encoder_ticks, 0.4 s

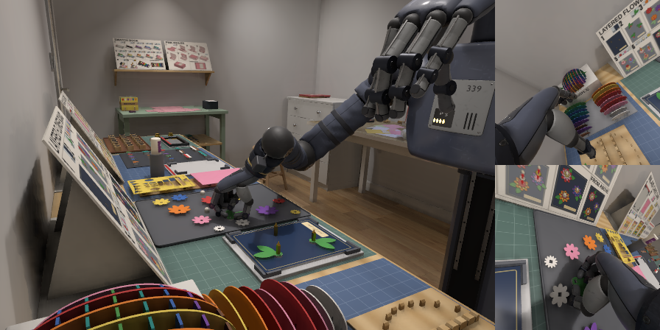R joints 37 29 -40 103 8 -106 76, 563 -240 0, 0 0 -100, 72 -69 0, 5, tips 18 31 107, 19 60 108, 6 43 74, -10 40 66, -21 39 60. L joints 77 33 -35 103 51 -115 40, 563 206 315, 0 0 -100, -100 0 0, 96, tips 15 12 123, 21 -106 124, 4 -106 125, -13 -107 122, -28 -104 102. Torso joints 645. Base. Camera 896 445 345, -46 -85 -26, -88 48 2
2465,2380,1590,3219,2142,846,2911,5,18,31,107,19,60,108,6,43,74,-10,40,66,-21,39,60,2922,2421,1655,3219,2632,736,2508,96,15,12,123,21,-106,124,4,-106,125,-13,-107,122,-28,-104,102,645,0,0,2048

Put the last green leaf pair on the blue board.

2470,2379,1593,3223,2144,837,2908,2,17,33,105,18,57,107,6,43,72,-10,40,64,-21,39,58,2922,2421,1655,3219,2632,736,2508,96,15,12,123,21,-106,124,4,-106,125,-13,-107,122,-28,-104,102,645,0,0,2048
